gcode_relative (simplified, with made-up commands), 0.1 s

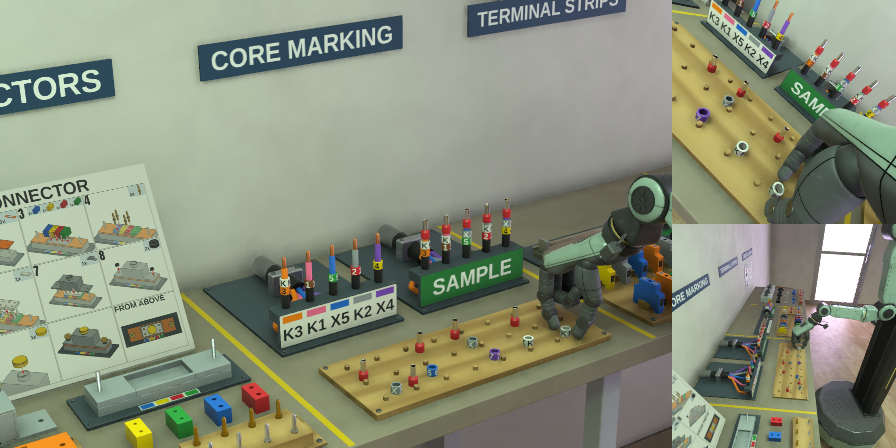R 471 -2 19, 1 5 -100, 100 4 1, 12, tips 20 34 148, 20 78 150, 8 52 90, -13 49 80. Base. Camera -477 1261 804, 71 -60 -37, -65 -76 -3

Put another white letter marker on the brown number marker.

G91 G1 X0.0 Y-0.2 Z-1.4 A0.0 B0.0 C0.0 S7.1
M100 (thumb) -0.3 3.4 0.0
M100 (index) 0.0 -3.1 1.0
